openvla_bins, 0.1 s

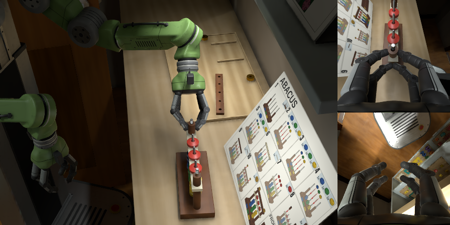R -303 184 1230, 4 75 66, 69 -50 52, 30, tips 18 -23 146, 18 23 147, -18 23 147, -18 -23 147. L 60 37 1243, 5 100 -3, -100 5 0, 15, tips 18 13 146, 18 -18 147, -18 -8 147, -18 4 147. Base. Camera 982, -4 -75 -66

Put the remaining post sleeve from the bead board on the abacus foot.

128 128 128 128 128 128 61 128 128 128 128 128 128 128 128 128 128 128 128 128 129 128 128 128 128 0 128 129 129 128 126 129 128 126 129 128 130 129 128 128 128
